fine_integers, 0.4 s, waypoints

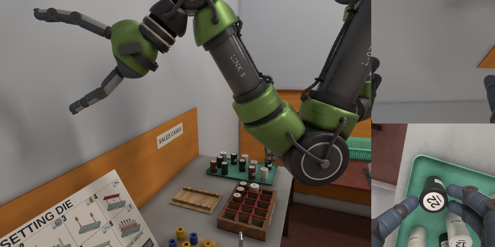R 356 -455 68, 0 0 -100, -36 93 0, 34, tips 0 -27 145, 12 25 147, -12 25 147. L 559 468 601, 88 46 -13, -11 -6 -99, 126, tips 0 75 145, 12 -74 147, -12 -74 147. Base. Camera 201 748 604, 44 -86 -28, -90 -44 -6
35550,-45460,6809,5759,-30882,63,3430,0,-2671,14510,1151,2472,14675,-1151,2466,14676,55928,46796,60078,-15119,9147,-8029,12610,0,7519,14543,1151,-7408,14653,-1152,-7408,14653,0,0,0

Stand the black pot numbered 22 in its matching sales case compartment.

35565,-45451,6252,5763,-30909,133,1528,0,-2019,14435,1151,1888,14581,-1151,1885,14583,55883,46830,60091,-15125,9147,-8029,12610,0,7519,14543,1151,-7410,14652,-1151,-7410,14652,16,22,2
